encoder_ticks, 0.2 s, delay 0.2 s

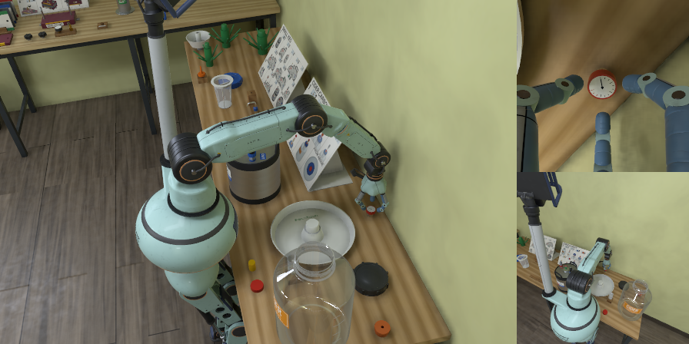R joints -5 71 63 0 40 0, 624 53 58, 2 0 -100, 100 8 2, 48, tips 0 -32 146, 27 16 147, -28 16 147. Torso joints 318. Base. Camera 15 -1169 1460, 11 73 -67, 98 -21 -6
1994,2857,2769,2043,2502,2051,48,0,-32,146,27,16,147,-28,16,147,318,0,0,2048

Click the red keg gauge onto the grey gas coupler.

1994,2887,2747,2043,2493,2052,48,0,-32,146,28,16,147,-28,16,147,318,0,0,2048
